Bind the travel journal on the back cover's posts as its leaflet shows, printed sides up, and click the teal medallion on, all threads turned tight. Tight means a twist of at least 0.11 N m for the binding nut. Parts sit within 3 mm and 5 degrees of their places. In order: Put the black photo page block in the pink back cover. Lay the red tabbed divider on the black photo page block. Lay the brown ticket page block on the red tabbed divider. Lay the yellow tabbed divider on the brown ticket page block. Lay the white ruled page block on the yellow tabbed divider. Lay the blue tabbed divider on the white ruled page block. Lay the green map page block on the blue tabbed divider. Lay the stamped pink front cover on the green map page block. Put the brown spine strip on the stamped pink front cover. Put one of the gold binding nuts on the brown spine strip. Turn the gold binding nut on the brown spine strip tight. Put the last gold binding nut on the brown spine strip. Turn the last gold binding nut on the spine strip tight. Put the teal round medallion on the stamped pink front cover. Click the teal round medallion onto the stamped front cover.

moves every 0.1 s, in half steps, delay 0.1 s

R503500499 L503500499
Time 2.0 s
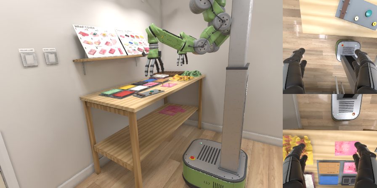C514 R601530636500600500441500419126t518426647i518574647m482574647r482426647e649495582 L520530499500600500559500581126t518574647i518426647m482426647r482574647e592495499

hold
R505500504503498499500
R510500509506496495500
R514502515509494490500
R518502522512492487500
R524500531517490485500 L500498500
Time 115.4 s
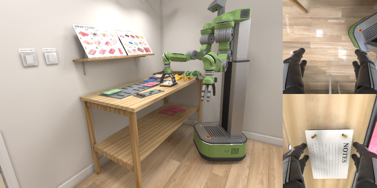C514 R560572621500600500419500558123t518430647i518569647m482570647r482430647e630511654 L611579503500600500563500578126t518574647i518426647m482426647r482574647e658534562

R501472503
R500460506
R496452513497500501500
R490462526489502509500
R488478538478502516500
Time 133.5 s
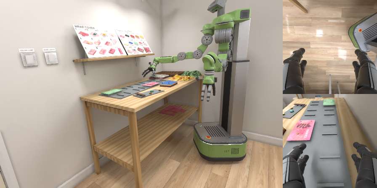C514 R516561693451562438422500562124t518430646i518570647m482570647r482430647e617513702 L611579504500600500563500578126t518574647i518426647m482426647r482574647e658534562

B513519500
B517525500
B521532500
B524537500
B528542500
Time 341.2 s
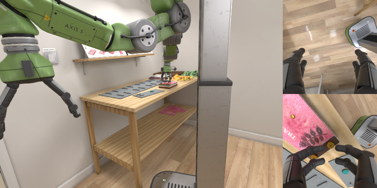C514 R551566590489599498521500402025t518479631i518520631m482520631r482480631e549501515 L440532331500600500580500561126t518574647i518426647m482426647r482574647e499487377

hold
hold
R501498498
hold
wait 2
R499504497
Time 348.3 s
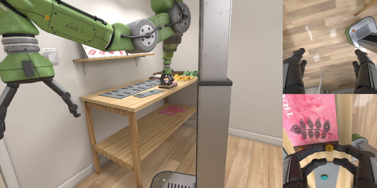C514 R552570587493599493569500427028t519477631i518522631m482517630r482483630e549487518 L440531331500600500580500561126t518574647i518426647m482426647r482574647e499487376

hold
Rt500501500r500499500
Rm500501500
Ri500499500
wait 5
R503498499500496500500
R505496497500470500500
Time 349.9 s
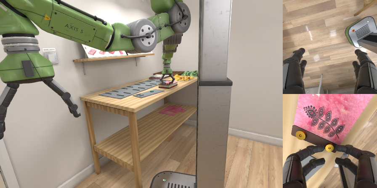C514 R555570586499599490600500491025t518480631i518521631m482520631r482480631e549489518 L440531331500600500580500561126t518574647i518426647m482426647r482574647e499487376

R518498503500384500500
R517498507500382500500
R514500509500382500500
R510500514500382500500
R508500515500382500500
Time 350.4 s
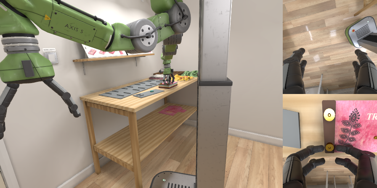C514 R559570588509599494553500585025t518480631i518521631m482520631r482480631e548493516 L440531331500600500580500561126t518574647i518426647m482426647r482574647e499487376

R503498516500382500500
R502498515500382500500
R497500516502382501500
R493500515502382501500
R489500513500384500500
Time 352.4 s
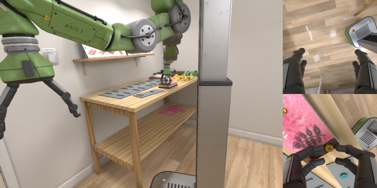C514 R551571589489599497527500404025t518480631i518521631m482520631r482480631e549502515 L440531331500600500580500561126t518574647i518426647m482426647r482574647e499487376

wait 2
R501500498
Ri500499500
R499500497
hold
R500500500
hold
Ri500501500
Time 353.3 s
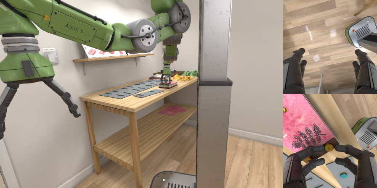C514 R550571589489599497526500403024t518480631i518520630m482520631r482480631e549502515 L440532331500600500580500561126t518574647i518426647m482426647r482574647e499487376

hold
Rt500502500i500497500m500497500r500503500
Rt500505500i500495500m500495500r500505500
R501500498m500495500
Ri500495500m500495500r500505500
Rt500498500i500501500m500495500r500505500
Ri500501500m500495500r500505500
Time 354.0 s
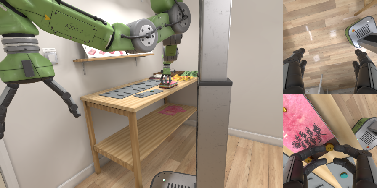C514 R550571589489599497526500403016t518484631i518516631m482515631r482485631e549502515 L440531331500600500580500561126t518574647i518426647m482426647r482574647e499487376

Rm500495500r500505500
Rm500495500r500505500
Rm500495500r500505500
Rm500495500r500505500
Rt500505499i500495498m500495497r500505497
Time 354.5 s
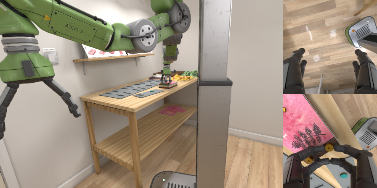C514 R550571589489599497526500403019t518482630i518517630m482507631r482493631e549502515 L440532331500600500580500561126t518574647i518426647m482426647r482574647e499487376

Rt500512494i500484491m500486489r500514489
Rt500518490i500475484m500478481r500522481
Rt500518488i500475482m500477480r500523480
Rt500519488i500473482m500476481r500524481
hold
R501500498
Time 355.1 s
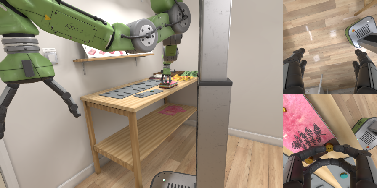C514 R550571589489599497526500403014t518485630i518515629m482505628r482495628e549502515 L440531331500600500580500561126t518574647i518426647m482426647r482574647e499487376

Ri500473481
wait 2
R501500498500500500500
hold
R501500498500504500500
R499500502500526500500
R500500506500554500500
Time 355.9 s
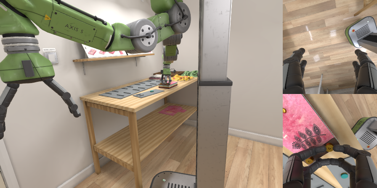C514 R550571589490599497523500403014t517485630i518515630m482505629r482495629e549502515 L440531331500600500580500561126t518574647i518426647m482426647r482574647e499487376

R501500511500580500500
R504500514500596500500
R505500512502588501500
R506500508502570501500
R505500506500544500500
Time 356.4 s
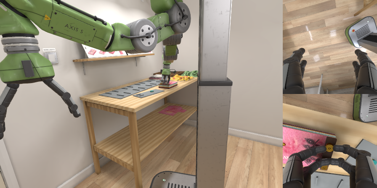C514 R551571593491599505452500412014t517485630i518515630m482505629r482495629e549501514 L440532331500600500580500561126t518574647i518426647m482426647r482574647e499487376

R503500503500524500500
R502500501500512500500
R502500501502508501500
hold
hold
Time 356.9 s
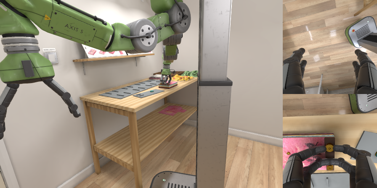C514 R551571594492599507437500423014t517485630i518515630m482505629r482495629e548501514 L440532331500600500580500561126t518574647i518426647m482426647r482574647e499487376

R504500501500526500500
R507500504500556500500
R513500506500582500500
R515500505500594500500
R514500502500588500500
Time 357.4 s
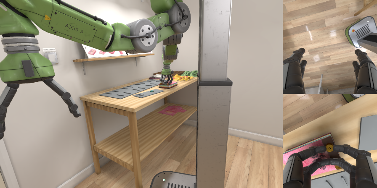C514 R553571595496599509409500458014t517485630i518515630m482505629r482495629e548501513 L440531331500600500580500561126t518574647i518426647m482426647r482574647e499487376

R513500500502570501500i499473481
R509500499502544501500i499473481
R504500499500524500500i499472481
R503500499500512500500i499472480
R503500499500506500500i498472480
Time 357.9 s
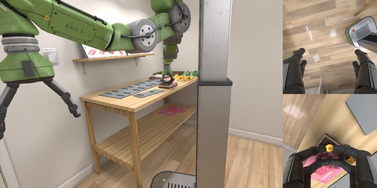C514 R555571596500599510400500504014t517485630i518515630m482505629r482495629e548500513 L440532331500600500580500561126t518574647i518426647m482426647r482574647e499487376

R503500499500504500500i498472480
Ri498472480
Ri498472480
Ri498472480
R501500498500504500500i498472480
R505500497500526500500i498472480
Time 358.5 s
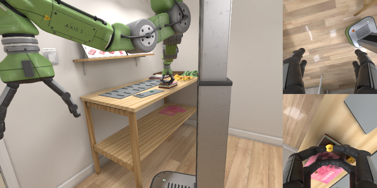C514 R555571596500599510400500507014t517485630i518515630m482505629r482495629e548499513 L440532331500600500580500561126t518574647i518426647m482426647r482574647e499487376

R509500497500554500500i498472480
R513500493501580498500i498472480
R513500492501596498500i498472480
R511500491502588501500i498472480
R509500490502570501500i498472480
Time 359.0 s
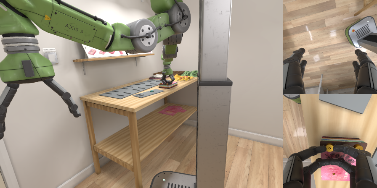C514 R558571594507599508423500564014t517485630i518515630m482505629r482495629e548498513 L440531331500600500580500561126t518574647i518426647m482426647r482574647e499487376

R506500494500546500500i498472480
R503500497498524499500i498472480
R501500498500510500500i498472480
R501500498500506500500i498472480
R501500498500504500500i498472480
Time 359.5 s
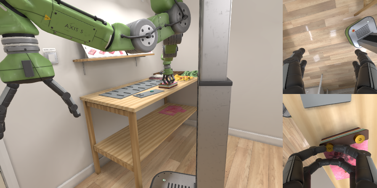C514 R559571593509599506446500584014t517485630i518515630m482505629r482495629e548497514 L440532331500600500580500561126t518574647i518426647m482426647r482574647e499487376

Ri498472480
Ri497472480
Ri497472480
R501500498500504500500i497472480
R502500494500528500500i497472480
R503500490500554500500i497472480
R502500486501580498500i497472480
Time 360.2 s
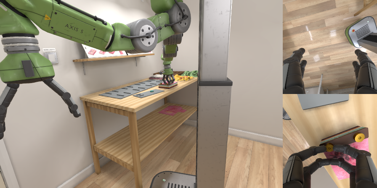C514 R559571593509599505454500589014t517485630i518515630m482505629r482495629e548496514 L440531331500600500580500561126t518574647i518426647m482426647r482574647e499487376

R502500486501596498500i497472480
R500500485500588500500i497472480
R499500489500570500500i497472480
R498500493500546500500i497472480
R499500497500524500500i497472480
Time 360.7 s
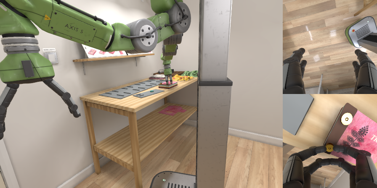C514 R560571589510599498526499597014t517485630i518515630m482505629r482495629e548493516 L440532331500600500580500561126t518574647i518426647m482426647r482574647e499487376

R501500498500512500500i497472480
R500500500500508500500i497472480
R500500500i497472480
Ri497472480
Ri497472480
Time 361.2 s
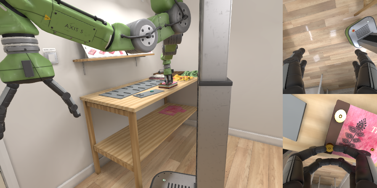C514 R559571589510599497538499592014t517485630i518515630m482505629r482495629e548493516 L440532331500600500580500561126t518574647i518426647m482426647r482574647e499487376

Ri497472480
R500500500500504500500i496472480
R499500496500526500500i496472480
R496500492500554500500i496472480
R492500491498582499500i496472480
R490500491498596499500i496472480
R490500493500588500500i496472480
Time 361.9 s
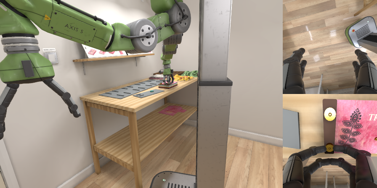C514 R558571587508599493569500573014t517485630i518515630m482505629r482495629e548491517 L440532331500600500580500561126t518574647i518426647m482426647r482574647e499487376

R491500495500572500500i496472480
R495500496500546500500i496472480
R499500497499524502500i496472480
R501500498499512502500i496472480
R501500498500508500500i496472480
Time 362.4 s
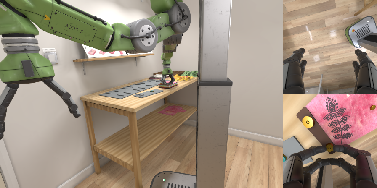C514 R556571586503599490597500526014t517485630i518515630m482505629r482495629e548488518 L440532331500600500580500561126t518574647i518426647m482426647r482574647e499487376

Rt502519487i496473480
Ri496472480e501524498
Rt501519487i496473480e501526498
Ri496473480e500520500
Rt498519488i496473481e500518500
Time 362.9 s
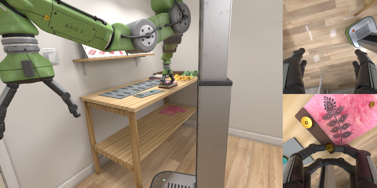C514 R556571586503599490597500523014t521485630i518515630m482505629r482495629e548489518 L440532331500600500580500561126t518574647i518426647m482426647r482574647e499487376

Ri496473481e500518500
Ri496473480e500518500
R502500501t498519487i496472480
R500500500500508500500i496472480
R498500499500524500500i497472480
